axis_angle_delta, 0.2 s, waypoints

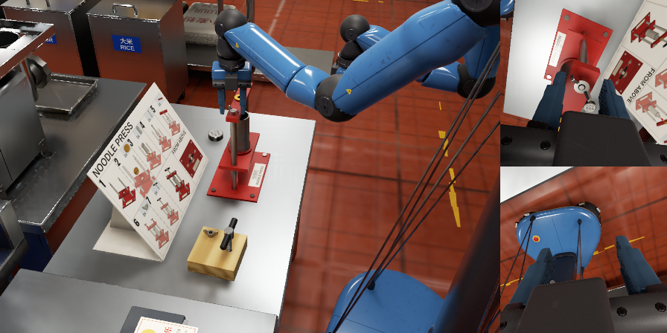R 350 -215 946, 0 0 -100, 0 -100 0, 74. L 588 26 1008, 0 0 -100, 92 40 0, 42. Base. Camera 111 1002 1698, 31 -71 -63, -91 -41 1

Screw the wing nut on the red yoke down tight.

right position: 0.0 0.0 0.0
left position: -0.2 -0.1 -0.3; rotation: 0.00 0.00 1.00 15.1
base: 0.0 0.0 0.0
